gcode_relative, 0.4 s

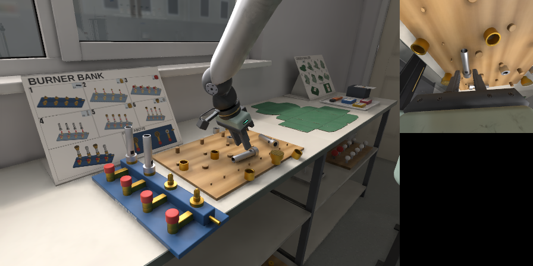R 280 -417 66, -46 -9 -88, 20 -98 0, 29. Base. Camera 655 156 358, -35 -86 -36, -93 37 1

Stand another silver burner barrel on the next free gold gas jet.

G91 G1 X-0.6 Y0.7 Z-14.4
